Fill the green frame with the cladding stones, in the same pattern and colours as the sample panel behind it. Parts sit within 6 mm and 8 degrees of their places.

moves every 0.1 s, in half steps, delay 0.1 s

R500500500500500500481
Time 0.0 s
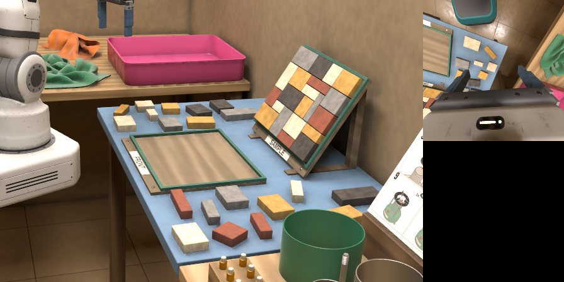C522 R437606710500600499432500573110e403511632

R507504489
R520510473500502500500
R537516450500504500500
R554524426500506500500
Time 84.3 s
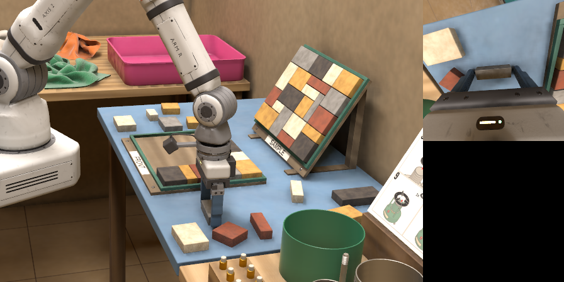C522 R506665560500600500479500598091e453533585

hold
hold
hold
hold
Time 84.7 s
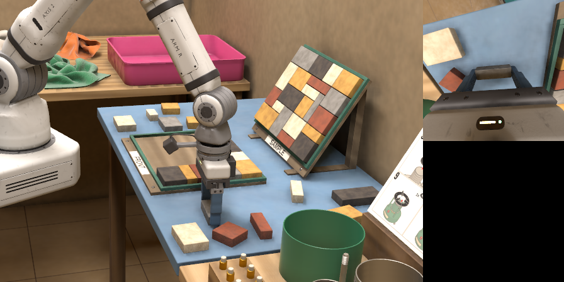C522 R506665560500600500479500598076e453534585

R500496500
R500476500
R500456504500502500500
R496442518500512500500
R494442536500526500500
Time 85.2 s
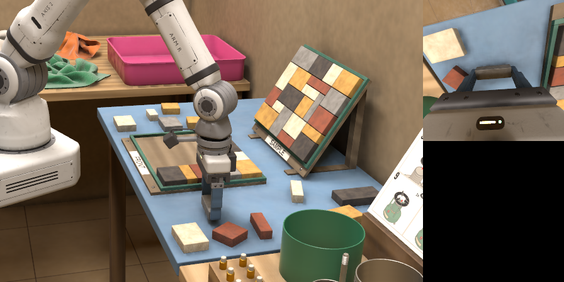C522 R506660561500600500479500598076e451531587

R492456548500536500500
R494474552500538500500
R494488552501538502500
R494492552503538501500
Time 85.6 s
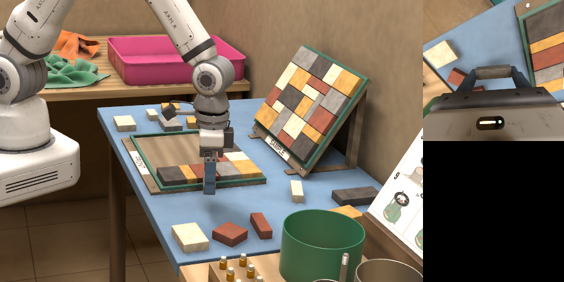C522 R505651569500600500502500600076e445525593

R491496550502540499500
R491498550500540500500
R494498552500538500500
R494498553502538499500
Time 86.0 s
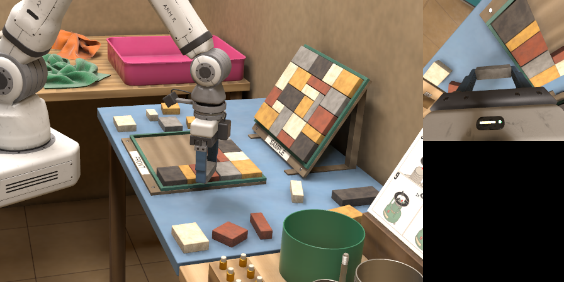C522 R503650581500600500534500594076e442523600

R492500552502540499500
R492500552500540500500
R494500552500538500500
R494500552502538499500
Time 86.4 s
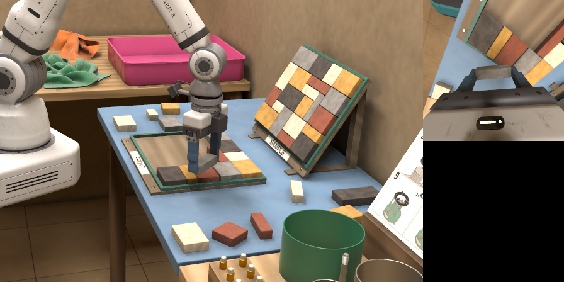C522 R501651591500600500556500583076e441522604

R493500550502538499500
R492502552500540500500
R492504552500540500500
R494506552502538499500
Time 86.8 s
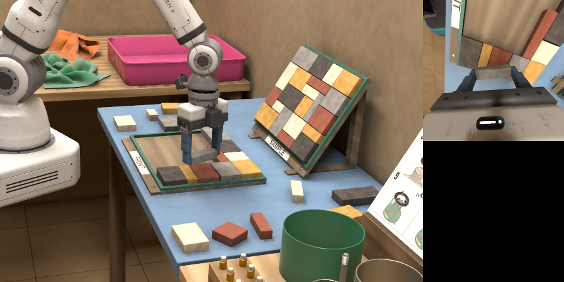C522 R500651602500600499577500564076e440521608

R493510550502538499500
R492512548500536500500
R493512539500530500500
R495510527502520499500
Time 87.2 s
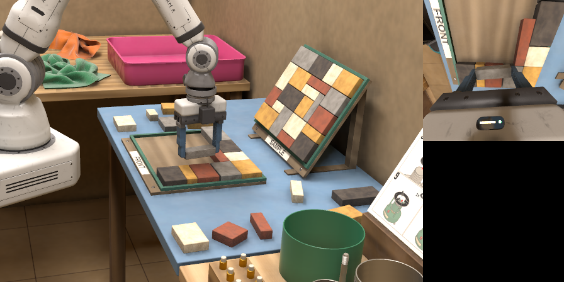C522 R498653612500600499591500541076e441521613

R499506513502510499500
R500502504500504500500
hold
hold
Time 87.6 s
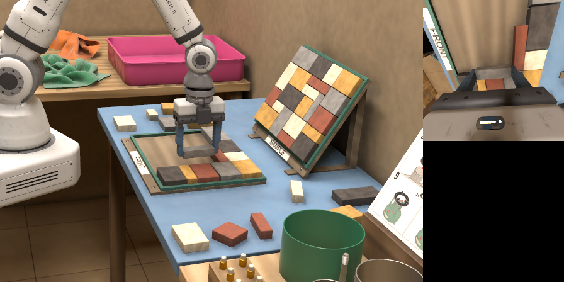C522 R498654616500600500595500531076e442521615

R499514498
R499526498501500502500
R499532498
R502530499
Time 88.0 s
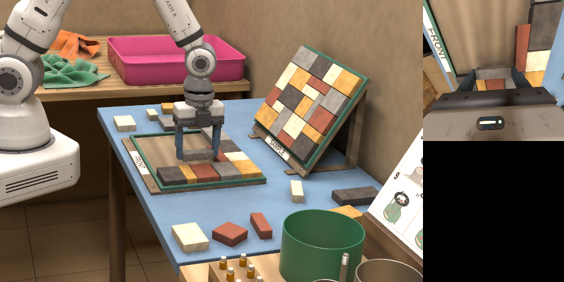C522 R498657615500600500595501531076e444523615

R500524500
R501514497
R501506497
R501504497500500500510
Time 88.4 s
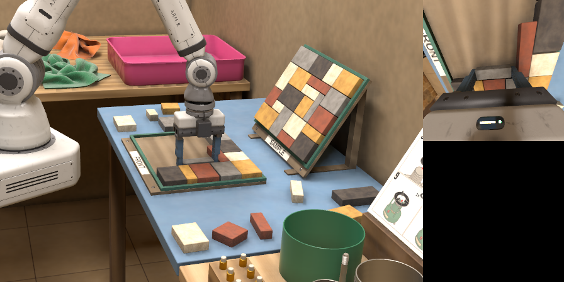C522 R498662615499600500595501531076e448525614

R500502500500500500505
hold
hold
hold
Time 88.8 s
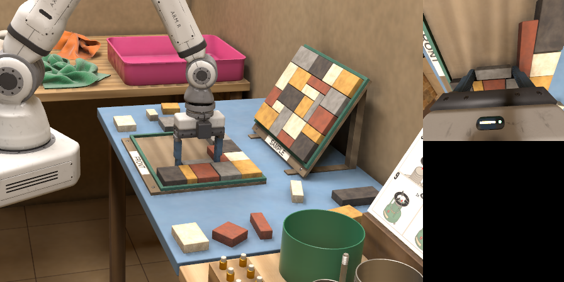C522 R498663615499600500595501531081e449525614

hold
R499498498501500497500
R499486498502500489500
R500474500506500481500
R503478501505500485500
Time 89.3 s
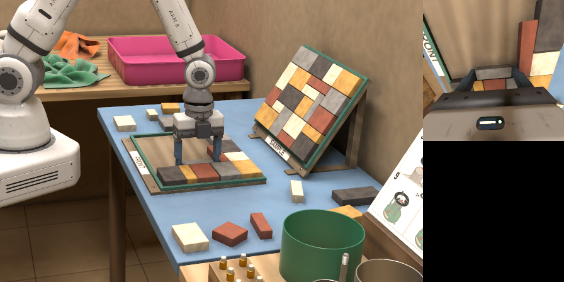C522 R498662615502600501595497531081e447524614

R507492502
R512500504
R515500505
R515500505
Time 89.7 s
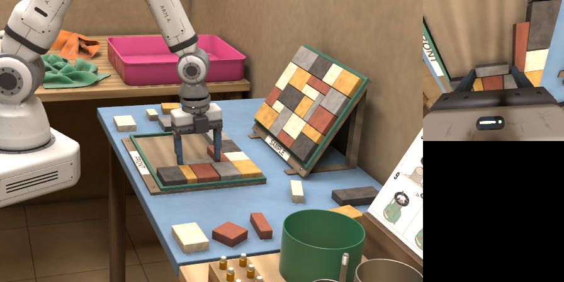C522 R499659615509600503595491531081e444522614

hold
R505500502
hold
hold
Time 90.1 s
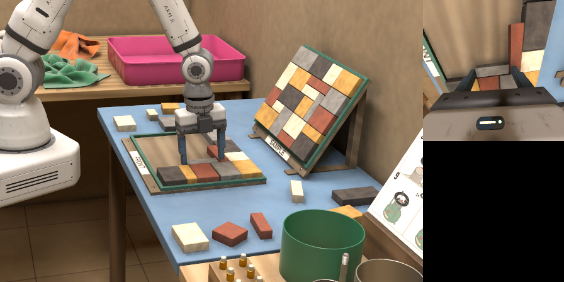C522 R501659616509600503595491531081e445523614

hold
R500480500
R503462497500496500510
R521460488500484500500
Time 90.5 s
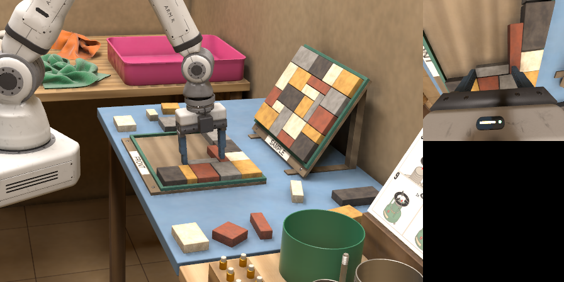C522 R502658616509600503595491531081e444522614

R545472477499472503500
R557486470498464505500
R559494469497460503500
R559498469499460503500
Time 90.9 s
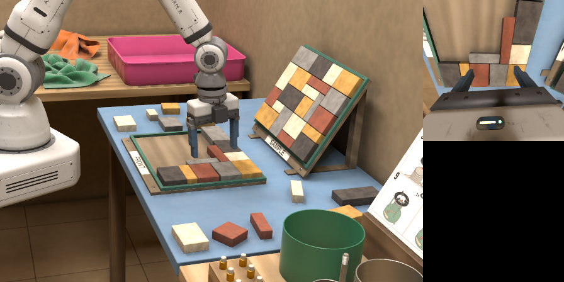C522 R511652611506600504586493550091e446524611

R561498469499460503500
R561500469499460503500
R559500469496460501500
R559500469496462501500
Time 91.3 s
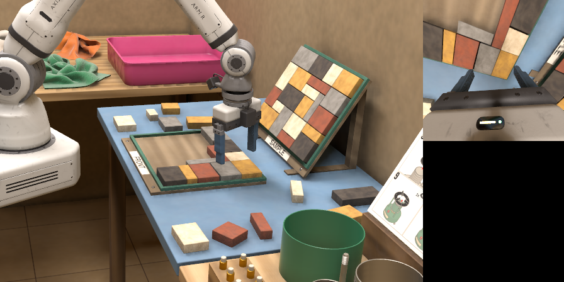C522 R522651606503600505570494571091e453528609

R561500469496462501500
R561502469498460501500
R559502469498460501500
R559504469496462501500
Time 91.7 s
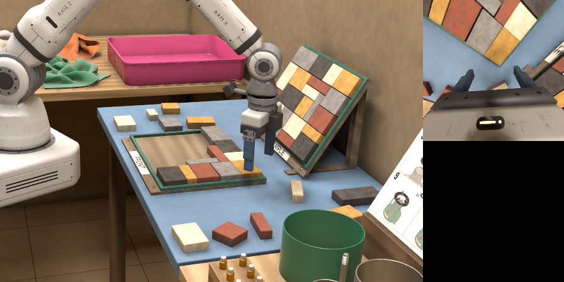C522 R534652599501600503547497588091e461535606

R561506469496462500500
R559512469496460500500
R555516471497462499500
R545516477497470499500
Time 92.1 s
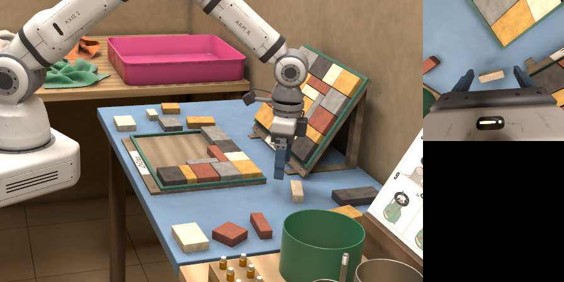C522 R547653593500600501521499598091e469544603

R532514484498480501500
R516508492
hold
R500500500499500498500
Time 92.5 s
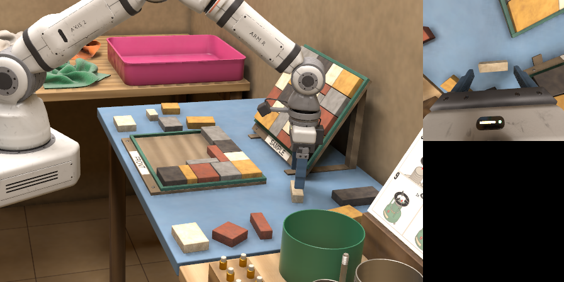C522 R554656590499600500505500600091e475551601

hold
hold
R500514500
R502528499
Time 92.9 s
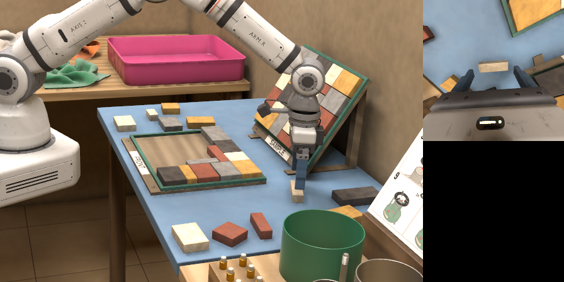C522 R554656590500600500504500600091e475551601

R502536499
R500534500
R498526501
R500516500
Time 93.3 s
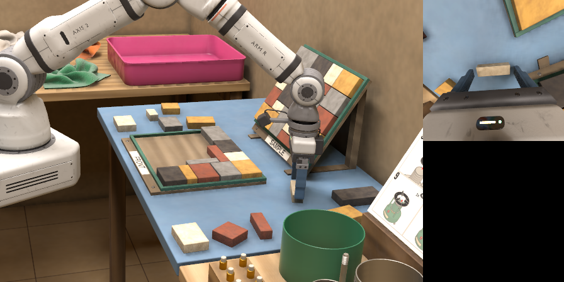C522 R554663589500600500505500600091e477554601

hold
hold
R500500500500500500477
hold
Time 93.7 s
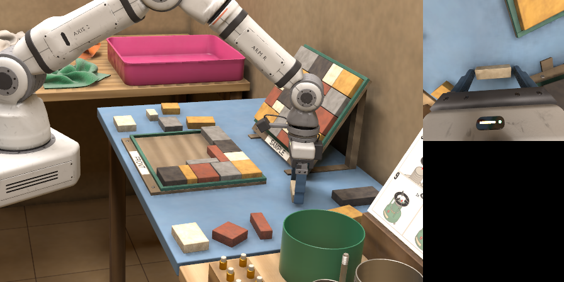C522 R554665589500600500505500600091e478555601

hold
hold
hold
hold
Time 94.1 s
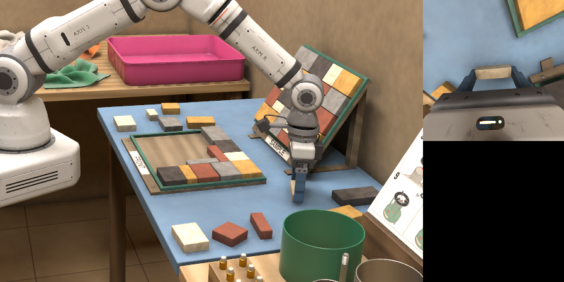C522 R554665589500600500505500600076e478555601

R498496501
R498476501
R496454501500498500490
R478438517500496500500
R456436536500492500500
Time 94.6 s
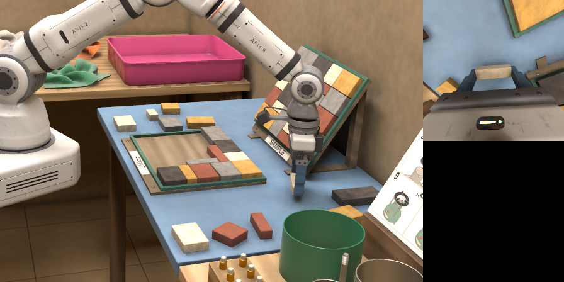C522 R554659590500600500504500600076e476552601

R436452556500488500500
R425474567500484500500
R417490570500482500500
R415496570501482502500
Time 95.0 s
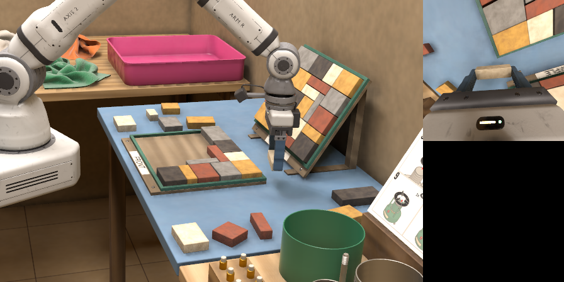C522 R540651602500600500494500600076e465539607

R416498572501484502500
R418500572501484502500
R416500572500482500500
R415502570502482499500
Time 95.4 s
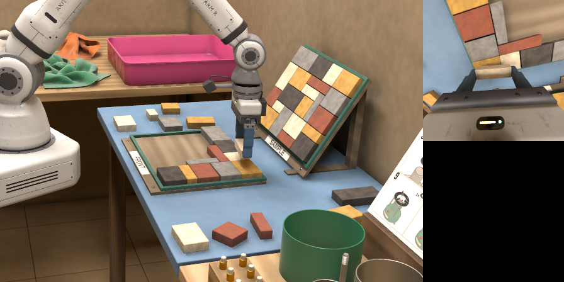C522 R522651616500600500482500598076e455530614

R417508570503484501500
R424514565501486502500
R441516552501488502500
R460516534500492500500
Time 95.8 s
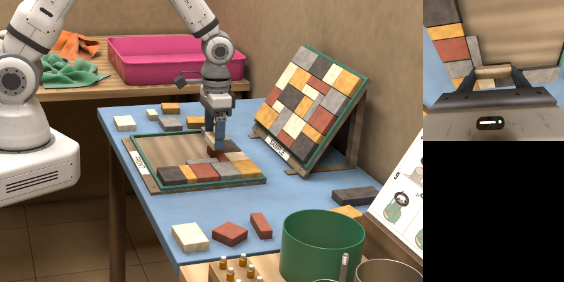C522 R506653630500600500471500596076e446524620

R482508515500496500500
R493502505
hold
hold
R502514499
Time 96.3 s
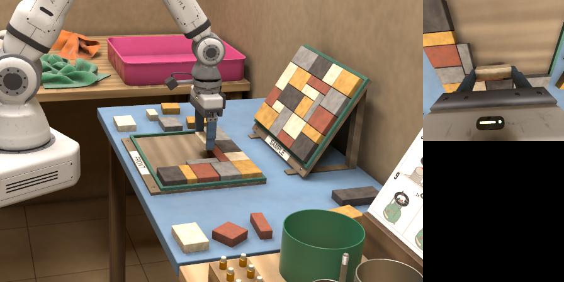C522 R502654633500600500468500595076e444523623

R502528499
R500532500
R500528500
R500522500502500499500
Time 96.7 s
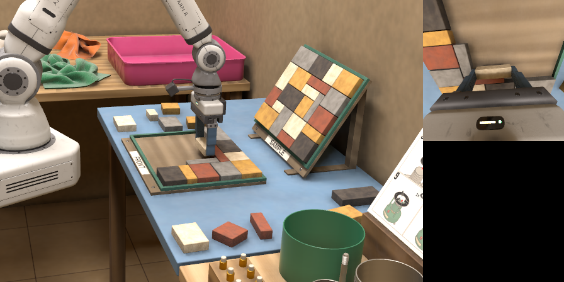C522 R502659633500600500468500595076e448525623

R503516501
R503508501
R501504502500500500510
R500502500500500500505
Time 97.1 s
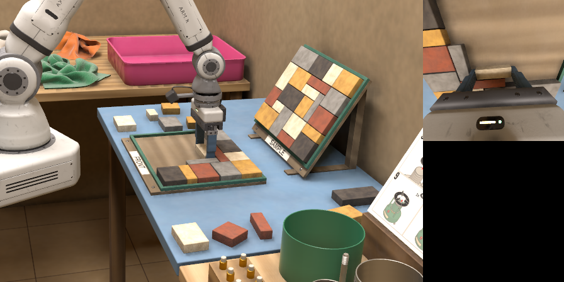C522 R502663633500600501468499595076e450527624

hold
hold
R500496500498500501500
R500486500489500498500
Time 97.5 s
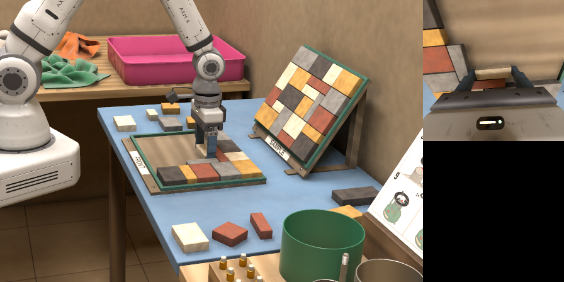C522 R502663633500600501469499595081e451527624

R500476500481500494500
R499480498485500495500
R502492493
R505500485
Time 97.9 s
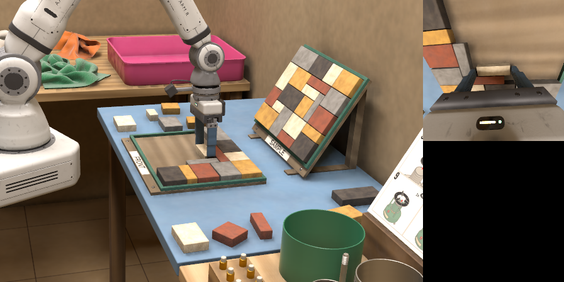C522 R502659633503600491468509594081e448526626

R504500483
R503500486
R503500490
hold
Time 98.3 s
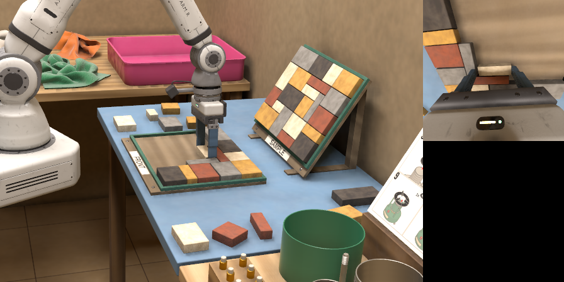C522 R503659630502600491469509594081e448526625

hold
hold
R500480500
R498462507500500500484
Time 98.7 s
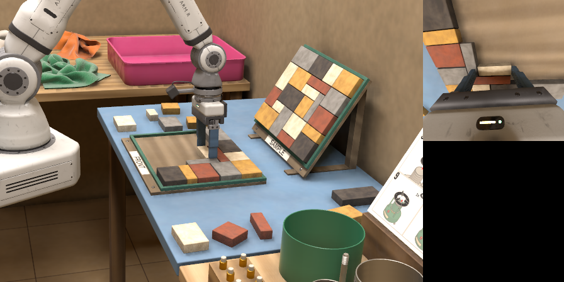C522 R503658630502600491469509594081e447525624

R489458538502502499500
R478470572
R473484598503504501500
R469494604503504501500
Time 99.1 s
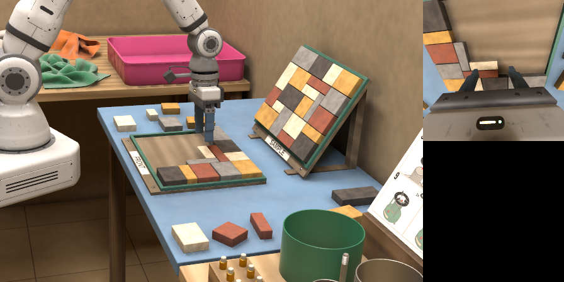C522 R500652643502600492470508595065e441522629

R469498606504504500500
R469500606504504500500
R469500606505506502500
R467500606505506502500
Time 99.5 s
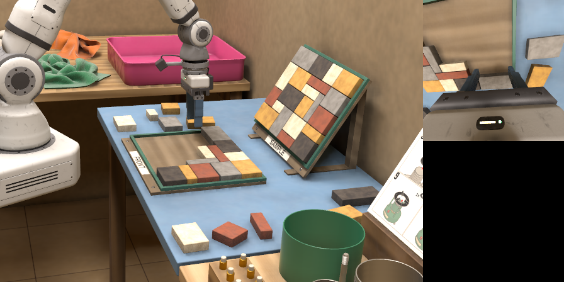C522 R494651662502600494473507596065e439522636

R468500608505504502500
R468500608504504500500
R469500606504504500500
R469500606504504500500
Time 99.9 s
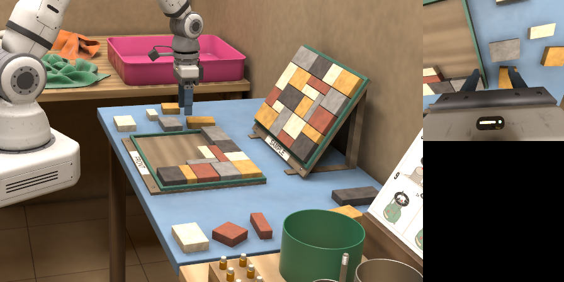C522 R487651684501600496476504597065e437524645

R469502606505504502500
R469506606505504502500
R470510603504506500500
R472516596
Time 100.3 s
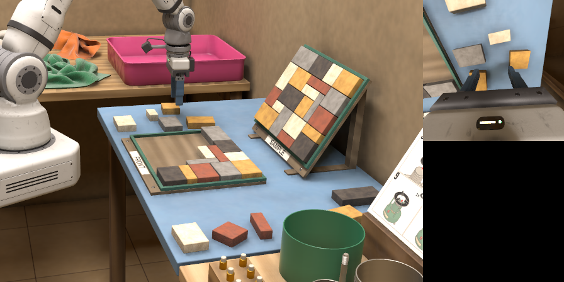C522 R481652706500600498479502598065e435528656

R479518574503504501500
R487518550
R494512524
hold
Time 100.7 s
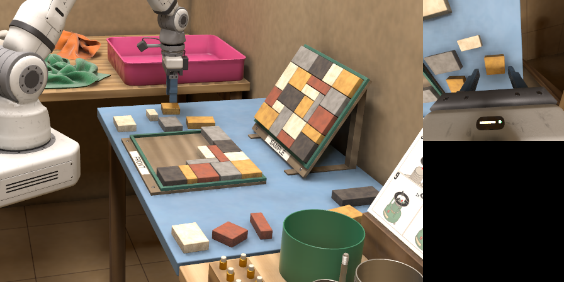C522 R477656720500600499482501598065e435534665

hold
hold
hold
R499514498
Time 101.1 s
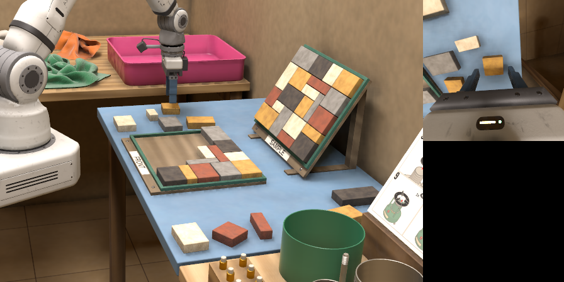C522 R477656720500600500482500598065e435534666

R499528498
R500536500
R500536500
R499526498
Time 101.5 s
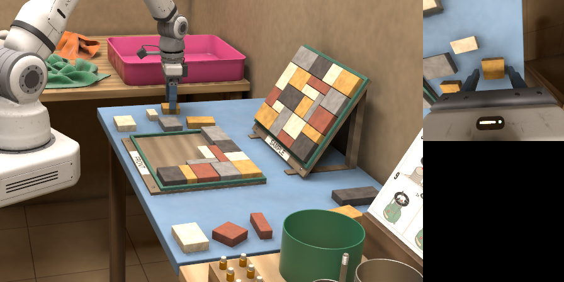C522 R477663720500600499482501598065e437537669

R500514500
R500506500
hold
hold
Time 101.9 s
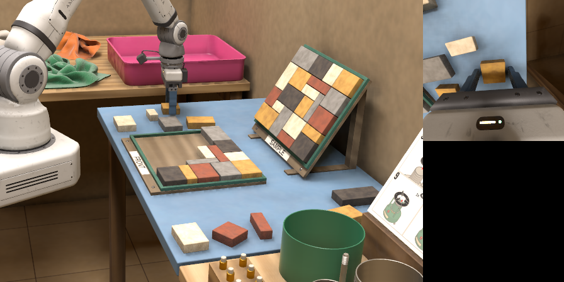C522 R477665720500600500482500598065e438538669

R500498500500500500477
hold
hold
hold
hold
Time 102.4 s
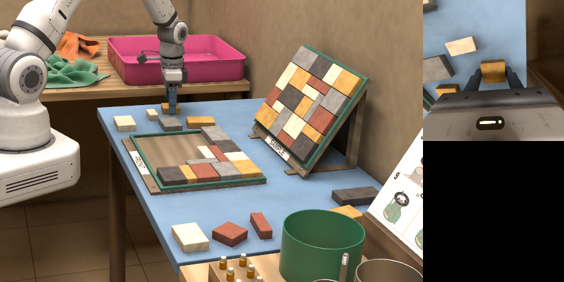C522 R477665720500600500482500598051e438538669

hold
R499496498
R499478498
R500454496
R505436473502498499500
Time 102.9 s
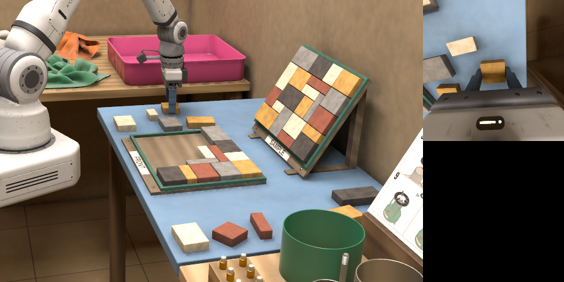C522 R477663720500600499482501598050e437537669

R510434441
R514452413500496500500
R517476397498496501500
R520492390498496501500
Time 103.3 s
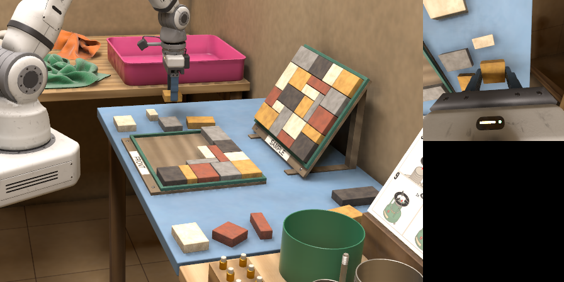C522 R478651709500600501480499598050e434529658

R522496387500496500500
R520498388500494500500
R518500389
R520500388498496501500
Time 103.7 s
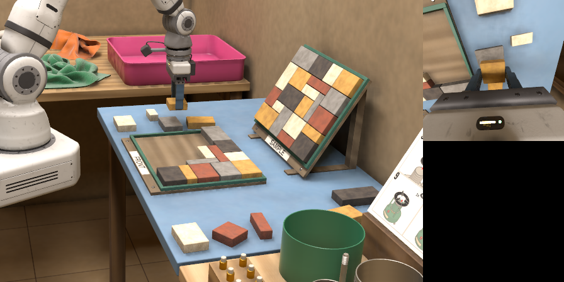C522 R483650686500600501477499597050e434523646

R519500386498496501500
R522498387497494499500
R520500388497494499500
R520500388
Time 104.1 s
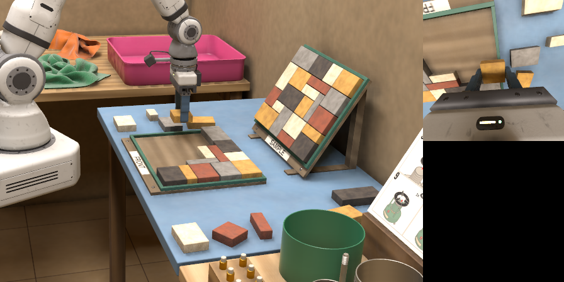C522 R487650663499600501473499596050e434520635

R520502388500496500500
R520508390500494500500
R520512394
R516516417497498499500
